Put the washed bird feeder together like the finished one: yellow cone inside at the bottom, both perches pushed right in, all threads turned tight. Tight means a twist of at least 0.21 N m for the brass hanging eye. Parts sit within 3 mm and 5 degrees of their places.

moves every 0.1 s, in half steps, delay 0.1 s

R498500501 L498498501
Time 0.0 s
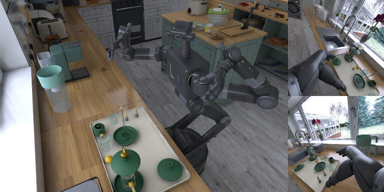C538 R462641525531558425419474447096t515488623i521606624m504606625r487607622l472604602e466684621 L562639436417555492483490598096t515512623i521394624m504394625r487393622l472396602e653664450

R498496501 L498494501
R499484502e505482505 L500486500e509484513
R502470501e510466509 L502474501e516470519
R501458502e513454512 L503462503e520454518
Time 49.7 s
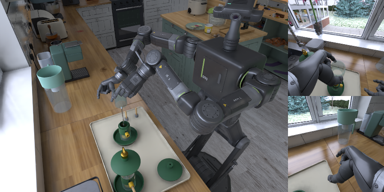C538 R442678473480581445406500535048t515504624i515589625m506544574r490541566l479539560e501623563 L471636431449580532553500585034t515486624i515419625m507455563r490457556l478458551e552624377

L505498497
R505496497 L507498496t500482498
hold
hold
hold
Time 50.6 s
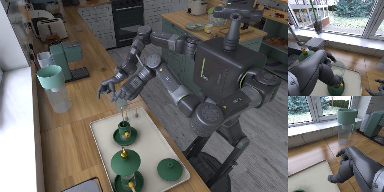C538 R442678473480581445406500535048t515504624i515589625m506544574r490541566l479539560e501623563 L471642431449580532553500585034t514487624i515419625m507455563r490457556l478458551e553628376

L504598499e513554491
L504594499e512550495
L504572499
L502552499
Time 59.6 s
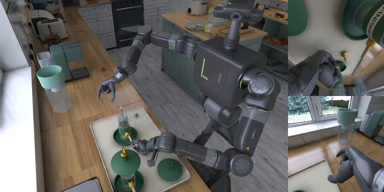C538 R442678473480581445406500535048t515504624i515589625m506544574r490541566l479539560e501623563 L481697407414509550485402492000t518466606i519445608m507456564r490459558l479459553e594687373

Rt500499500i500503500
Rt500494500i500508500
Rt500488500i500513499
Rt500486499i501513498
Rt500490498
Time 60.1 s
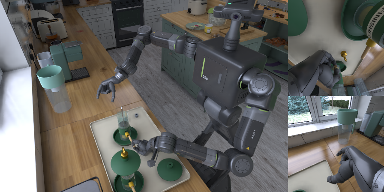C538 R442678473480581445406500535058t515498625i514597625m506544574r490541566l479539560e501623563 L481698407414509550485401492000t518466606i519445608m507456564r490459558l479459553e594687373

hold
hold
Rt500499500 L502498499
R504498499t500503501i499496501
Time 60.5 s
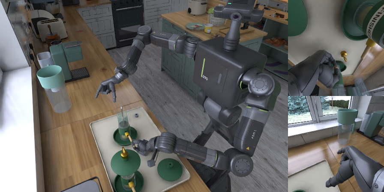C538 R442678473480581445406500535071t515489623i515605624m506544574r490541566l479539560e501623563 L481698407414509550485401492000t518466606i519445608m507456564r490459558l479459553e594687373

R516502496500490500500t500513502i499487502
R532510490502476501500t501516500i500482497
R548518484502464501500t500514497i500486495
R561522479500454500500t500510491i500489487
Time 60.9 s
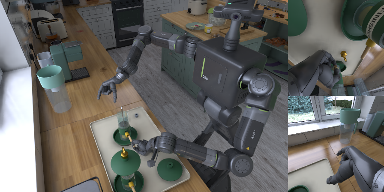C538 R445679472484581444404500528054t515499625i515593625m506544574r490541566l479539560e502624565 L481698407414509550485401492000t518466606i519445608m507456564r490459558l479459553e594686373

R568524477500448500500t500512484i501489486
R571526475500446500500t501509486i502490489
R569530475500446500500t501511490i502490494
R566532476500448500500t501511496i501491498
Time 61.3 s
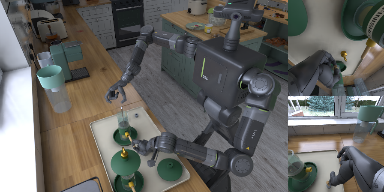C538 R459684468504582443400500493031t516514610i516577609m506544574r490541566l479539560e506625569 L481698407414509550485401492000t518466606i519445608m507456564r490459558l479459553e594686373

R548536482500462500500t501510499i500495500
R527540491500480500500t501508499i500495500e492504492
R513532497t500497500i500499500r500500499
R507512498500498500500t499493500
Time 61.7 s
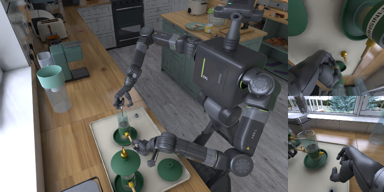C538 R469693464520582446406500466016t517526607i517569608m506544574r490541566l479539560e505626569 L481698407414509550485401492000t518466606i519445608m507456564r490459558l479459553e594687373

Rt500498500i500499500
Rt500503500i500498500
hold
Rt500505500
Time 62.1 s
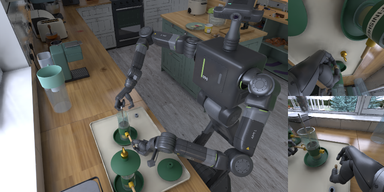C538 R470694464520582446406500465017t517523606i517567608m506544574r490541566l479539560e505626569 L481698407414509550485401492000t518466606i519445608m507456564r490459558l479459553e594687373

Rt500503499i500496499l500500499 Lt500498500i501505497r500499499
R500498500t500499500i500499500l500501500
Rt500500499i500499500
Rt501501500i500502500l500500501
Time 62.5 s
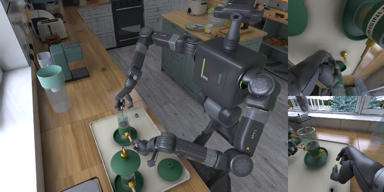C538 R470694464520582446406500465012t517527606i518564607m506544574r490541566l479539559e505626568 L481698407414509550485401492001t518466607i519445608m507456564r490458558l479459553e594687373

R502496499
Ri500501500
hold
R502504499t500503500i500497500 L502498501
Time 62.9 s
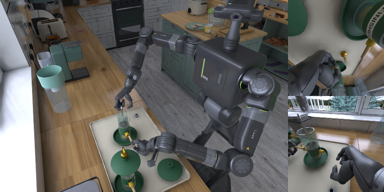C538 R469694464520582446406500465012t518528606i518566607m506544574r490541566l479539560e505626568 L481698407414509550485401492001t518466607i519445608m507456564r490458557l479459552e594687373

R505520497t500505500i501495500 L499500504498498499500
R505534497 L496502507496496499500
R502532499i501495500 L496500509
R502520501i500495500 L496498514500498500500
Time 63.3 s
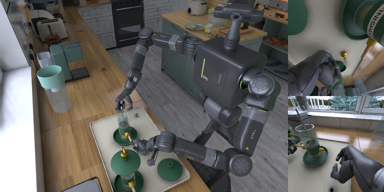C538 R470699464520582446406500465006t518532606i518562608m506544574r490541566l479539560e504628567 L481698408413510549484401493001t518466607i519445608m507456564r490458557l479459552e593687374

Rt500501500 L496498515
Rt500502500i500495500 L495498517
Rt500503500i501495500 L495498517
R502498499t500504500 L494498515
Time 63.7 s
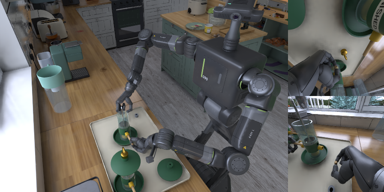C538 R470701464520582446406500465002t518534606i518557608m506544574r490541566l479539560e504630567 L479698411413511548484401493001t518466607i519445608m507456564r490458557l479459552e591687376

Rt500501499i500499499l500500499
Rt500503497i500498497m500500497r500500497l500500497
Rl501500497
Rt501504498i501496498m500500497
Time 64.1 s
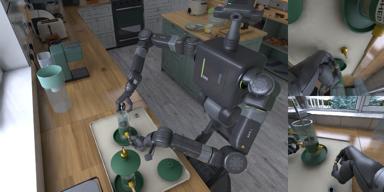C538 R470701464520582446406500465000t518535606i519556608m506544573r490541565l479539559e504630567 L478698413413511548484401493001t518466607i519445608m507456564r490458557l479459552e590688377

Rm500500497r500500497l501501497 Lt500496498
Rm500500497
Rt500504499m500500497r500500497
Rm500500497r499500497l500500498
